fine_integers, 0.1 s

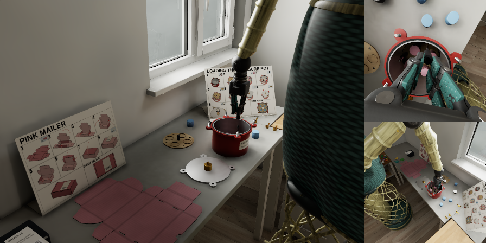R 692 -224 190, 0 0 -100, -91 -41 0, 16. Base. Camera -344 756 810, 76 -49 -44, -54 -84 0
69175,-22435,19048,26353,-17077,23,1614,0,0,0

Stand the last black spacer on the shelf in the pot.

69121,-22334,18138,25590,-18243,82,1049,1,0,-1
